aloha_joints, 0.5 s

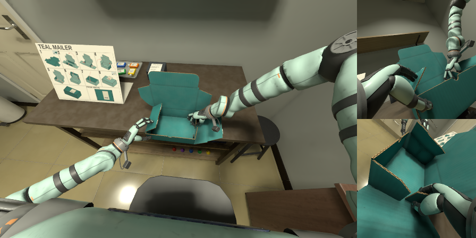R joints 108 35 -134 101 5 -5 105, 451 -53 17, -3 -6 -100, 40 91 -7, 15, tips 16 47 99, 23 55 104, 2 95 104. L joints -8 57 -31 126 68 17 -18, 365 169 79, 51 -65 -56, -67 10 -74, 63, tips 14 -3 105, 17 -79 106, 3 -78 105. Torso joints 245. Base. Head 6 50. Camera 127 9 558, 54 7 -84, 10 -99 -1
[-0.147, 0.988, -0.540, 2.198, 1.188, 0.305, -0.320, 0.78, 0.014, -0.003, 0.105, 0.017, -0.079, 0.106, 0.003, -0.078, 0.105, 1.891, 0.614, -2.334, 1.771, 0.088, -0.088, 1.839, 0.18, 0.016, 0.047, 0.099, 0.023, 0.055, 0.104, 0.002, 0.095, 0.104, 0.245, 0.000, 0.000, 0.000, 0.102, 0.875]

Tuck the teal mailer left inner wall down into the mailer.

[-0.251, 0.583, -0.179, 2.285, 1.150, -0.544, -0.128, 0.53, 0.013, -0.008, 0.105, 0.018, -0.073, 0.106, 0.003, -0.075, 0.105, 1.896, 0.566, -2.365, 1.735, 0.099, -0.053, 1.844, 0.01, 0.024, 0.070, 0.080, 0.017, 0.035, 0.096, 0.003, 0.095, 0.105, 0.246, 0.000, 0.000, 0.000, 0.102, 0.875]
